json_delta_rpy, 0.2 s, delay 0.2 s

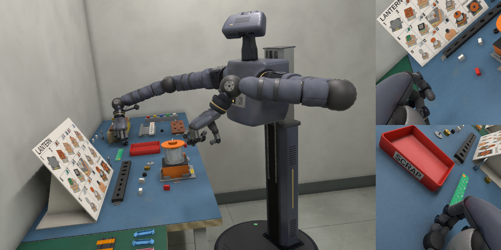R 536 -511 18, 0 0 -100, 26 97 0, 23, tips 15 29 124, 23 67 125, 6 67 125, -10 40 64, -21 39 57. L 449 290 192, 0 0 -100, -91 42 0, 30, tips 16 -16 107, 16 -78 107, 6 -44 74, -10 -41 66, -21 -39 60. Base. Camera 904 1241 555, -38 -89 -26, -91 41 -9

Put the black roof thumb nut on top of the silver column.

{"right": {"position": {"x": 0.0, "y": 1.4, "z": 28.0}, "grip": 0.08, "thumb": {"thumb_x": 0.1, "thumb_y": 1.0, "thumb_z": -0.5}, "middle": {"middle_x": 0.1, "middle_y": -1.5, "middle_z": -0.5}, "ring": {"ring_x": 0.1, "ring_y": -0.1, "ring_z": -1.8}, "little": {"little_x": -0.3, "little_y": 0.0, "little_z": -1.1}}}
